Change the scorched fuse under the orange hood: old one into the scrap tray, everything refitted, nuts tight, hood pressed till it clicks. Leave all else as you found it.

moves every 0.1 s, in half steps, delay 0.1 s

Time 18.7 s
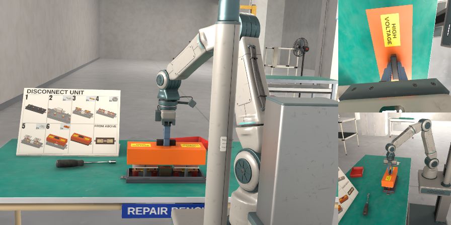C511 R505593578500600500509500400015e551494515

R491488600
R490500607
R490502607
R490500607
R490500604e470556572
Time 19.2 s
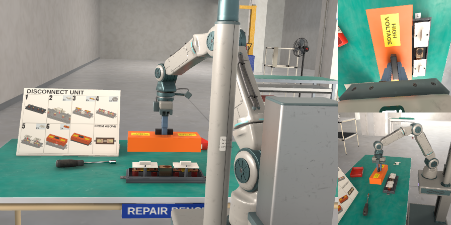C511 R502591604500600500509499400015e546502532

R491510603
R489526593
R495554561
R500578528
R500574506
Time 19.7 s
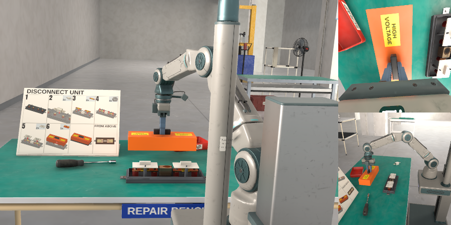C511 R500599626500600499509499400015e539518550

R500558500
R500534500
R501520498
R500510500
R498506499
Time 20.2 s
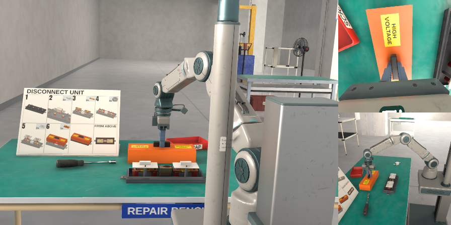C511 R500610627500600500509500400015e538522553

R498504499
hold
hold
R500506500500500500518
hold
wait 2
